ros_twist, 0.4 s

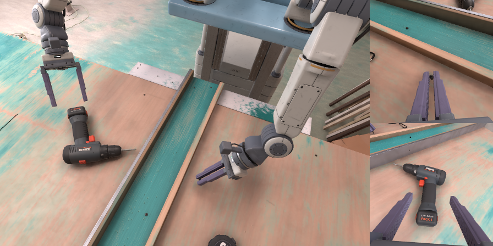R 784 -407 125, 58 46 -67, 70 -70 12, 76. L 823 50 36, 37 -56 -74, -84 -55 0, 8. Camera 1069 71 659, -54 -19 -82, -38 92 4

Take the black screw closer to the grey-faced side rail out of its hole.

right_twist: {linear: {x: 0.000, y: 0.000, z: 0.000}, angular: {x: 0.00, y: 0.00, z: 0.00}}
right_gripper: {position: 0.076}
left_twist: {linear: {x: -0.023, y: 0.033, z: -0.030}, angular: {x: 0.00, y: 0.00, z: 0.00}}
left_gripper: {position: 0.000}
